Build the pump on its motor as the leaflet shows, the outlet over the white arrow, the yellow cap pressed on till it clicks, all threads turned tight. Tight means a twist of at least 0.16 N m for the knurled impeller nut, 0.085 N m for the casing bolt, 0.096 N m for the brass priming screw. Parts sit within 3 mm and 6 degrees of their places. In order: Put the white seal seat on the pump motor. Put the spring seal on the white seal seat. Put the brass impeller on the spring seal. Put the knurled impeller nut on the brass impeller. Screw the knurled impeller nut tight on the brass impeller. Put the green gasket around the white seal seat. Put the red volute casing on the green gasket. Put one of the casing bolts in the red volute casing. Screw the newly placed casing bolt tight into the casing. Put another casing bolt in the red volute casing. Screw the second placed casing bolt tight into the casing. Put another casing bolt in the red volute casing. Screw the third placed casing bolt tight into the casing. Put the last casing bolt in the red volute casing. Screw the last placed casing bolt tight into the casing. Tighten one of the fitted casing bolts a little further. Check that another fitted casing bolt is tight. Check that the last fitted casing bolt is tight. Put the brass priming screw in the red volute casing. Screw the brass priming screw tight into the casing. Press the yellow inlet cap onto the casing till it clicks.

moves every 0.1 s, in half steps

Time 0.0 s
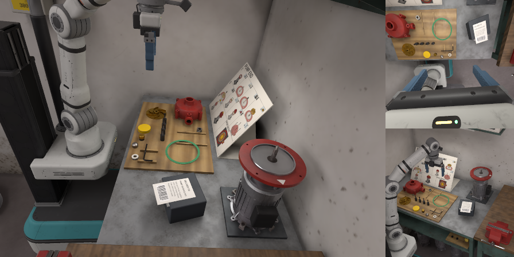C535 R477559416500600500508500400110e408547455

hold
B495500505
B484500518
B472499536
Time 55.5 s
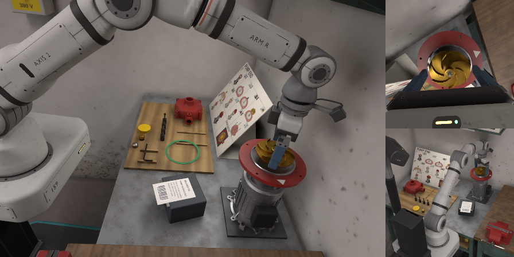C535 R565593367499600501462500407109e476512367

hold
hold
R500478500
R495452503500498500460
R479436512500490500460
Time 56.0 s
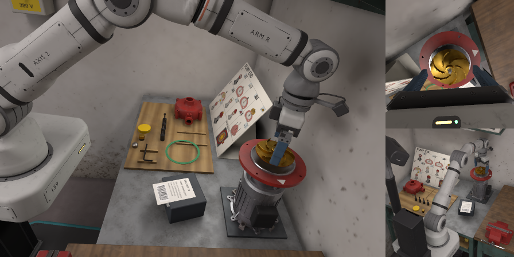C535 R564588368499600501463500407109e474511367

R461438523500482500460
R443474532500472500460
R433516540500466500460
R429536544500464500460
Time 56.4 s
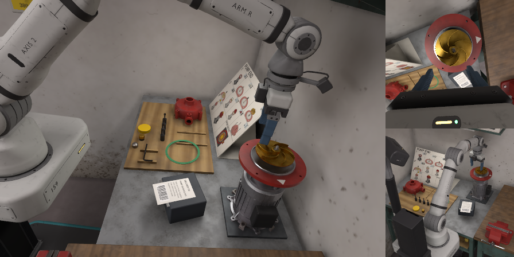C535 R553583374499600501482501402076e465501370

R427538543500464500460
R426538545500464500466
R426540545500462500500
R429540544502462500500
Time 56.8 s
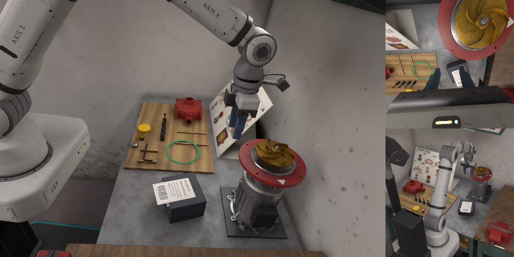C535 R537592384500600500510500400040e455493374

R427540543502464500500
R427540543500464500500
R426540545500464502500
R426538545500464502500
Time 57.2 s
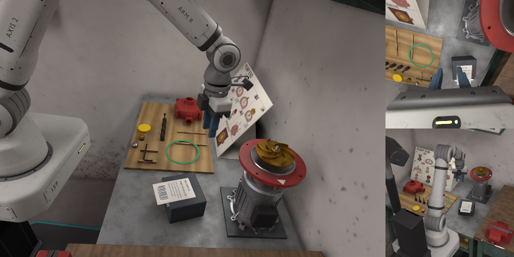C535 R521601394499600500537501407033e448489377

R429540544500464500500
R429540544502462500500
R427540543502462500500
R427540543500464500500
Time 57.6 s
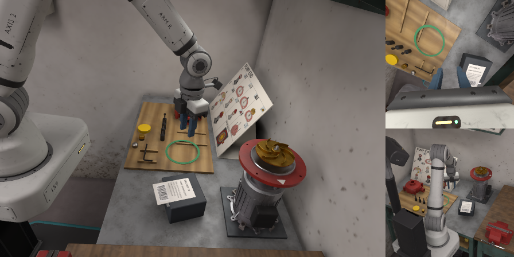C535 R505610403499600501561501421033e443487382

R426540545500464500500
R426540545500464500500
R427540543502464500500
R427540543502464500500
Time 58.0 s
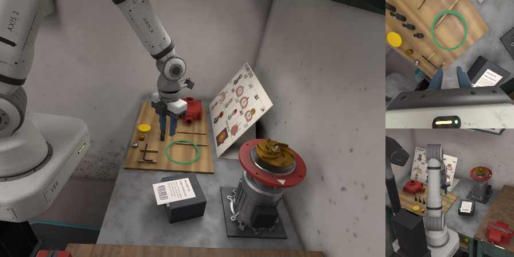C535 R489618413500600500580500441033e440487387

R427540543500464500500
R426540545500462500500
R426540545502462500500
R427540543502464502500
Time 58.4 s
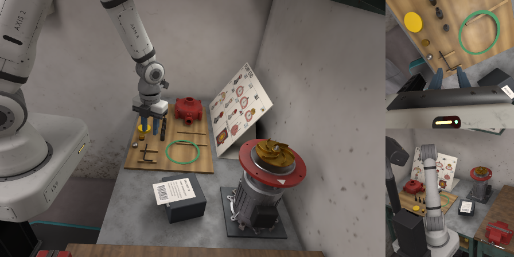C535 R474627422500600500594500466033e438488396

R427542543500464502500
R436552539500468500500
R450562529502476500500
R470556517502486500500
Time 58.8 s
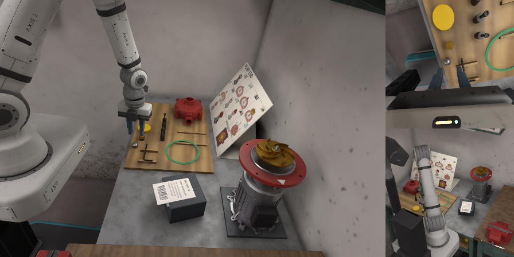C535 R460639430500600500599501488033e438493408

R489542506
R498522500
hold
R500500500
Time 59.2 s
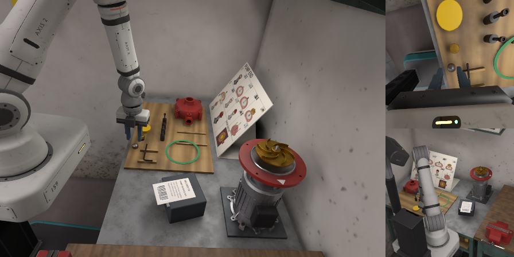C535 R459644431500600501600500491033e441497412

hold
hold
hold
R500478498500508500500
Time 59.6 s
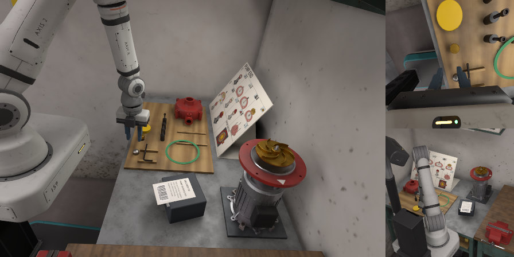C535 R459644431500600501600501490033e441497412

R503460496500520500500
R504470489500548500500
R505494483500576502500
R508506481500588502500
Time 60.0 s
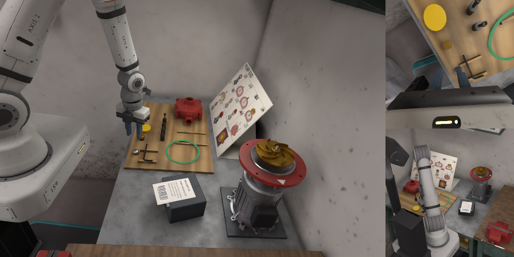C535 R459639429499600501590501457033e439493407

R508508479500590500500
R508506481500586500500
R507508483500578502500
R505516487500556500500
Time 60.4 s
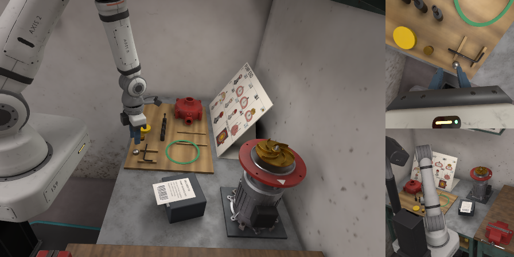C535 R461641425499600501547501412033e441494406

R501522492498530500500
R500516498500512500500
hold
R500500498500500500500
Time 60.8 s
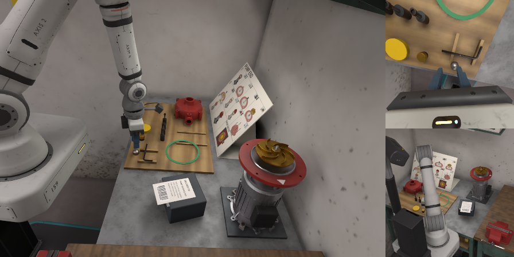C535 R461644424499600501533501406033e444496408

R500500500
hold
R500496500
R500476500
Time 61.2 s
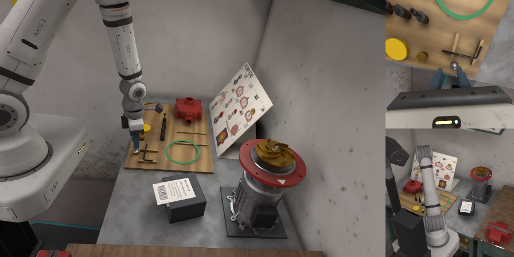C535 R461644424499600501534501406033e444496407

R500450500
R498426500
R498416500
R500442500
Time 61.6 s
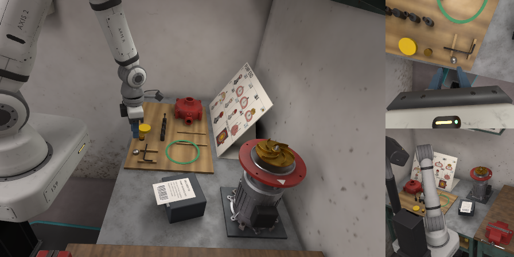C535 R461630424499600501534501406033e433487398

R500476500
R502496502
hold
hold
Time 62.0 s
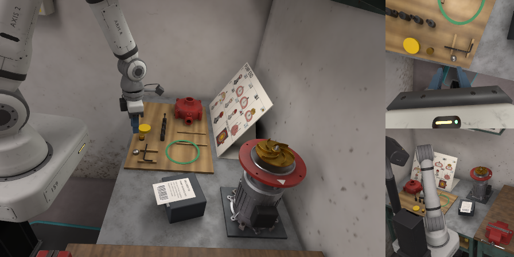C535 R461627424499600501534501406033e431486396

hold
R500488498500502500500
R501482494500504500500
R501518486500508500500
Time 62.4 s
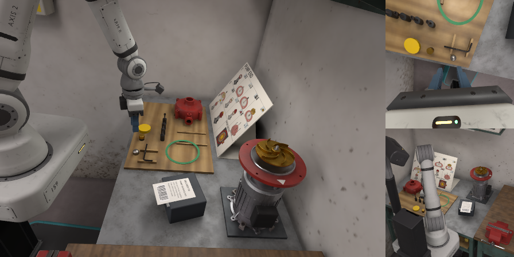C535 R461625423499600501532501405033e429485395

R503564484500512500500
R503582486500510500500
R500574490500506500500
R499554494
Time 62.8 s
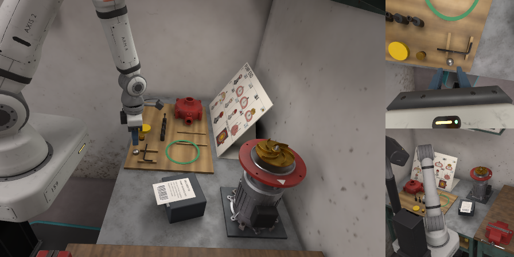C535 R462640420499600501526501403033e441493403

R500536498
R500518500
hold
hold
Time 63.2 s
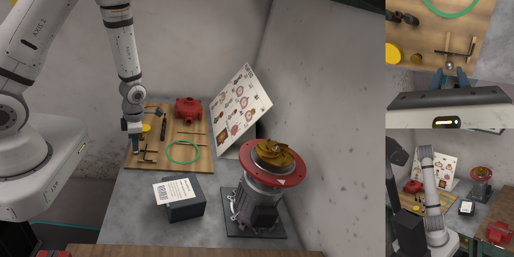C535 R462645420499600501526501403033e445496406

R500504500500496500500
R500512502500490500500
R500522502500488500500
R500530502500490500500
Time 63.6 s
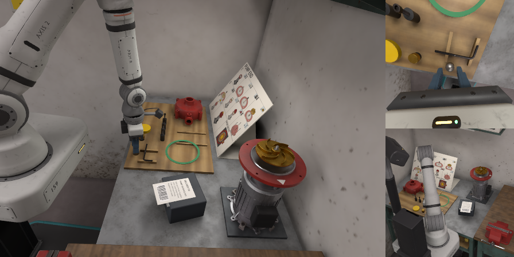C535 R462648421499600501532501405033e447498408

R502530500500494500500
R502526500
R500516500
hold
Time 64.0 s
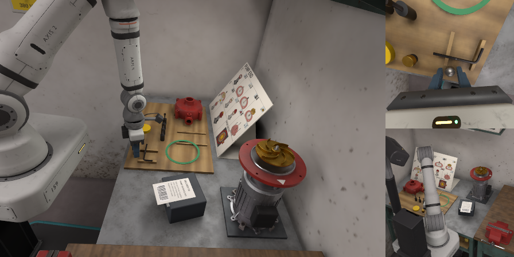C535 R462653421499600500534501406033e451503411

hold
R500500498500500500467
hold
hold
hold
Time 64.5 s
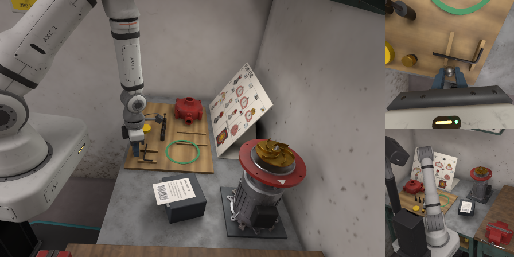C535 R462653421499600500534501406023e451503411

hold
hold
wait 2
R500474502
R500446500
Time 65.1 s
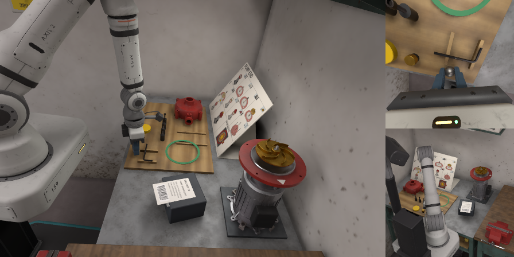C535 R462649421499600500534501406022e450501410

R503418496500498500500
R509400494500494500500
R517394485500486500500
R527396475500478500500
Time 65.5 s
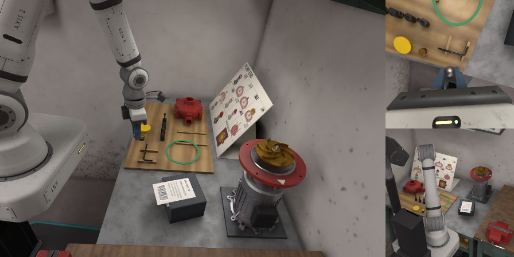C535 R464628418499600501541501409022e436487396

R541404465498470500500
R551414455498464500500
R559424446498456500500
R566434441500450500500
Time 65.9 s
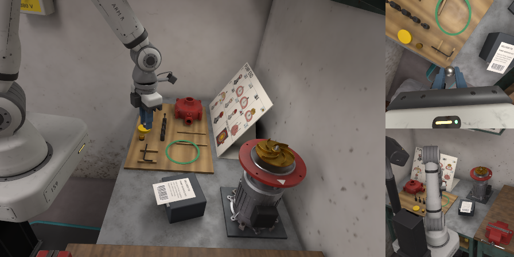C535 R475610408499600501566501425022e425480382

R571444436500446500500
R575448435498444500500
R576450433498442500500
R576452433498442498500
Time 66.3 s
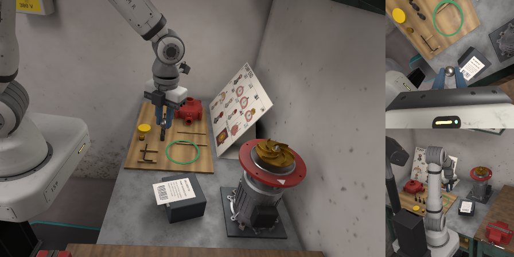C535 R491598394499600501591502458022e425479375

R576452433498444498500
R573452434498444500500
R573452434498442500500
R576452433500442498500
